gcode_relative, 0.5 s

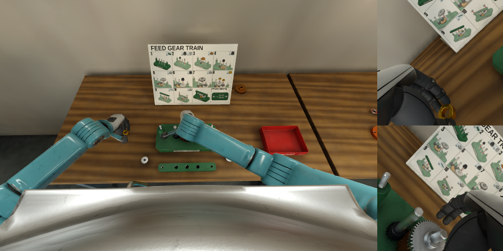R 414 5 102, 0 -1 -100, 100 0 0, 75, tips 15 2 124, 24 91 125, 6 91 125. L 402 272 100, 0 0 -100, -100 -1 0, 20, tips 15 -28 124, 24 -63 126, 6 -63 125. Base. Camera 86 -1 697, 50 -1 -87, -1 -100 0

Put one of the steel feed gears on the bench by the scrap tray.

T1 G91 G1 X-0.6 Y0.3 Z-11.0
T2 G91 G1 X-0.3 Y0.5 Z-75.4 A0.0 B0.0 C0.0 S5.3
